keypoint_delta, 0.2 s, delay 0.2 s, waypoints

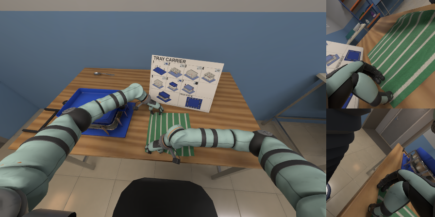R -45 569 172, 0 100 1, -100 0 8, 38, tips 11 13 104, 18 64 105, 3 64 105. L -50 569 416, 1 100 0, -100 1 4, 30, tips 15 -19 104, 18 -61 105, 4 -62 105. Base. Head 4 44. Camera 581, -1 78 62, 100 1 0

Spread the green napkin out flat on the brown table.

R515478506506501492494501506t502497500i500504500m501504501 L496479498483499495512500506t498508501i500493501m500494501 B500499500 E499500
